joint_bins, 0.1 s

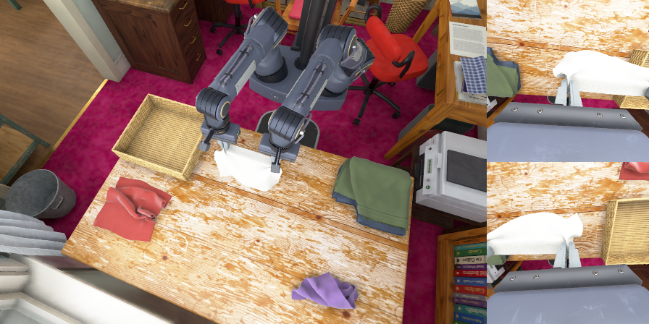R joints -36 57 -66 52 32 90 -11, 600 -156 1122, -1 3 -100, 1 -100 -3, 4. L joints -37 59 -40 43 16 89 12, 600 22 1117, 0 -4 -100, 0 -100 4, 4. Torso joints 565. Base. Camera 935 57 1837, -38 -17 -91, -33 94 -4

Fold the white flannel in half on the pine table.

116 123 126 147 125 119 128 0 120 118 126 151 125 116 127 0 128 128 128 128
